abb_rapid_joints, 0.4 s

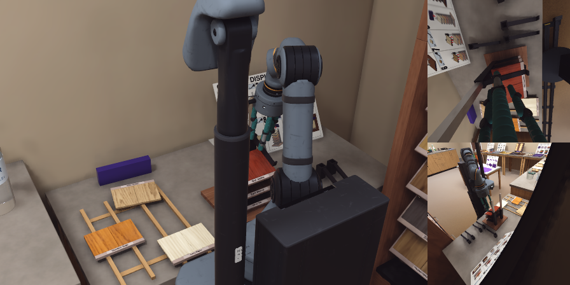R joints 62 -34 12 107 -6 57 11, 485 -287 228, 25 0 -97, -84 -50 -22, 44. Torso joints 704. Base. Camera -566 495 1037, 73 -43 -53, -51 -86 0
MoveAbsJ [61.9,-33.6,11.6,107.3,-6.0,56.6,11.1], vmax, fine, tool0;
g_MoveTo 44.3;
Set_torso [703.6];
Set_base [0.0,0.0,0.0];

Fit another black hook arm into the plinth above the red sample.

MoveAbsJ [66.3,-31.0,13.9,103.7,-5.4,60.1,2.9], vmax, fine, tool0;
g_MoveTo 50.2;
Set_base [0.0,-0.1,0.0];
